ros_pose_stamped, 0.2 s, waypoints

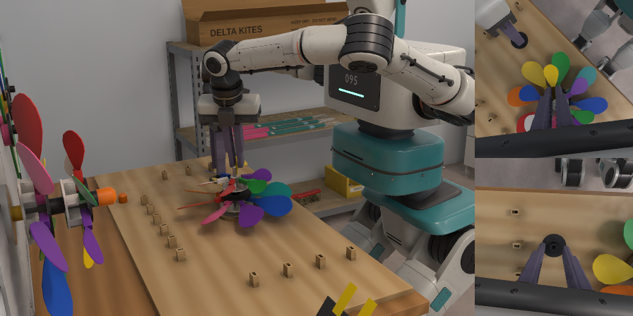R 412 -222 51, 0 0 -100, 12 99 0, 36. L 441 -27 132, -18 -24 -95, -81 59 1, 8. Base. Camera 884 1029 533, -37 -87 -33, -91 40 -4
right_pose: {position: {x: 0.4119, y: -0.2225, z: 0.0508}, orientation: {x: -0.060, y: -0.998, z: 0.000, w: 0.002}}
right_gripper: {position: 0.0361}
left_pose: {position: {x: 0.4406, y: -0.0272, z: 0.1317}, orientation: {x: 0.450, y: -0.880, z: 0.064, w: 0.136}}
left_gripper: {position: 0.0075}
base: {forward: 0.0000, left: 0.0000, turn_left: 0.000}

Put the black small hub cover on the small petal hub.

right_pose: {position: {x: 0.4118, y: -0.2224, z: 0.0509}, orientation: {x: -0.060, y: -0.998, z: 0.001, w: 0.002}}
left_pose: {position: {x: 0.4408, y: -0.0271, z: 0.1318}, orientation: {x: 0.450, y: -0.880, z: 0.064, w: 0.136}}
left_gripper: {position: 0.0077}
